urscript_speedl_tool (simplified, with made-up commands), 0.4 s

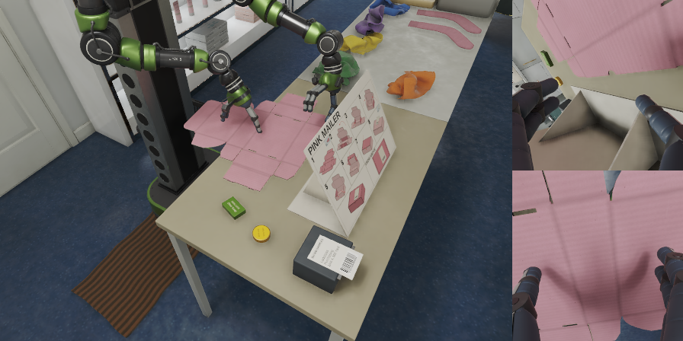R -94 787 976, -2 100 3, -86 -3 51, 126, tips 0 -75 146, 12 74 146, -12 74 147. L 179 744 957, -40 64 -65, 71 67 22, 88, tips 0 53 145, 12 -52 147, -12 -52 147. Base. Camera 1597, -4 73 68, 100 5 0

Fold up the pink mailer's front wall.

right: speedl(in_tool([-0.002, -0.001, -0.001, 0.01, 0.01, -0.01]), a=5)
right: rq_move(1)
right: set_thumb([0.000, 0.000, 0.000])
right: set_index([0.000, 0.000, 0.000])
right: set_middle([0.000, 0.000, 0.000])
left: speedl(in_tool([0.000, 0.000, 0.000, 0.00, 0.00, 0.00]), a=5)
left: rq_move(78)
left: set_thumb([0.000, 0.000, 0.000])
left: set_index([0.000, 0.000, 0.000])
left: set_middle([0.000, 0.000, 0.000])
set_base([0.000, 0.000, 0.000])
